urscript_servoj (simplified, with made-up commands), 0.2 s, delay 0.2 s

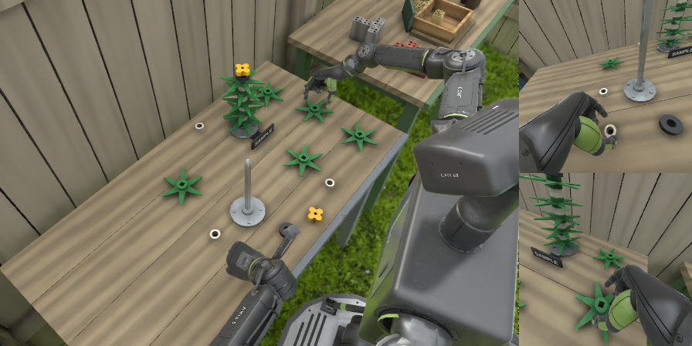R joints 67 92 -91 72 142 -39 -30, 413 -584 816, 8 41 -91, 98 -19 0, 38, tips 15 10 124, 15 83 125, 6 43 75, -10 40 66, -21 39 59. L joints 78 39 -106 133 24 -65 115, 369 14 812, -3 -40 -92, -100 8 0, 25, tips 15 -19 125, 15 -75 125, 6 -44 75, -10 -40 66, -21 -39 60. Torso joints 345. Base. Camera 199 407 1730, 23 -56 -80, -91 -41 2
right: servoj([1.1657, 1.6092, -1.5900, 1.2646, 2.4754, -0.6889, -0.5167])
right: rq_move(153)
right: set_thumb([0.015, 0.010, 0.124])
right: set_index([0.015, 0.083, 0.125])
right: set_middle([0.006, 0.043, 0.075])
right: set_ring([-0.010, 0.040, 0.066])
right: set_little([-0.021, 0.039, 0.059])
left: servoj([1.3690, 0.6758, -1.8547, 2.3231, 0.4231, -1.1414, 2.0069])
left: rq_move(189)
left: set_thumb([0.015, -0.019, 0.125])
left: set_index([0.015, -0.075, 0.125])
left: set_middle([0.006, -0.044, 0.075])
left: set_ring([-0.010, -0.040, 0.066])
left: set_little([-0.021, -0.039, 0.060])
set_torso([0.345])
set_base([0.000, 0.000, 0.0000])

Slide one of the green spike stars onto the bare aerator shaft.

right: servoj([1.1251, 1.5822, -1.6322, 1.2360, 2.5839, -0.6413, -0.6133])
right: set_ring([-0.010, 0.041, 0.066])
left: servoj([1.3053, 0.6716, -1.8814, 2.2847, 0.3383, -1.1173, 2.0188])
left: rq_move(190)
left: set_thumb([0.015, -0.020, 0.125])
left: set_ring([-0.010, -0.040, 0.065])
left: set_little([-0.021, -0.040, 0.059])
set_base([0.000, 0.000, -0.0001])
